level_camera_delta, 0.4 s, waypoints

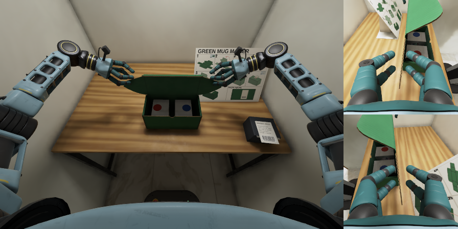R 194 368 469, -84 53 11, 12 -2 99, 21, tips 18 -19 131, 19 19 131, -19 19 131, -19 -19 131. L -191 367 473, 84 53 9, 9 2 -100, 22, tips 19 19 131, 19 -19 131, -19 -19 131, -19 19 131. Base. Head 0 54. Camera 1385, 0 81 58, 100 0 0

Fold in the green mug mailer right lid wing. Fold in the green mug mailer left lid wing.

R498510501501500500499t500500500i500500500m500500500r500500500 L503511500500500500501i500500500m500500500r500500500 B500500500 E501500
